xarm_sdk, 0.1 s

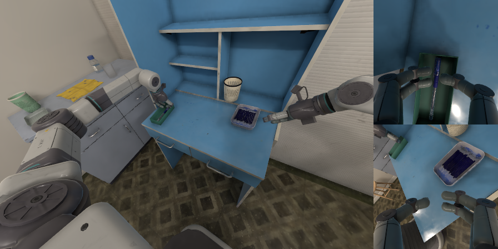R 658 12 128, 5 67 -74, 76 -51 -41, 20, tips 0 -19 130, 12 18 131, -12 18 131. L 642 562 32, 25 13 -96, 15 -98 -9, 13, tips 0 16 127, 12 -15 131, -12 -14 131. Camera 225 50 536, 50 45 -74, 52 -84 -15
right.set_servo_cartesian([658.0, 11.9, 127.6, -151.2, -32.1, 39.8])
right.set_gripper_position(133)
right.move_thumb(0.0, -19.2, 129.5)
right.move_index(11.5, 17.7, 130.8)
right.move_middle(-11.5, 17.6, 130.8)
left.set_servo_cartesian([641.7, 562.3, 32.2, -174.5, -15.2, 7.2])
left.set_gripper_position(88)
left.move_thumb(0.0, 15.8, 127.5)
left.move_index(11.5, -14.8, 130.8)
left.move_middle(-11.5, -13.7, 131.1)

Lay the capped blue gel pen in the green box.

right.set_servo_cartesian([658.0, 11.8, 127.6, -151.1, -32.2, 39.8])
right.set_gripper_position(132)
right.move_thumb(0.0, -18.8, 129.6)
right.move_index(11.5, 17.7, 130.7)
right.move_middle(-11.5, 17.6, 130.7)
left.set_gripper_position(117)
left.move_thumb(0.0, 17.8, 129.6)
left.move_index(11.5, -17.4, 130.4)
left.move_middle(-11.5, -17.1, 130.7)
